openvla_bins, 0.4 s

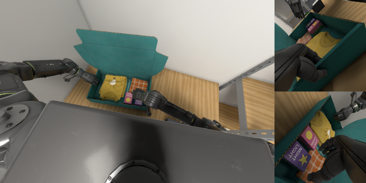R 20 32 608, 23 3 97, -94 -26 23, 59, tips 13 4 105, 18 75 105, 3 75 105, -10 75 102, -23 77 91. L -335 -56 709, 4 41 91, -97 -19 13, 5, tips 13 -31 104, 18 -49 105, 3 -49 104, -11 -48 102, -23 -47 92. Base. Camera 1490, 0 -41 -91

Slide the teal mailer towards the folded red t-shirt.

146 124 115 128 128 128 176 128 129 128 128 126 128 128 127 128 128 128 128 128 127 128 146 137 124 128 130 134 0 128 128 128 128 128 128 128 128 128 128 128 128 128 128 128 128 128 128
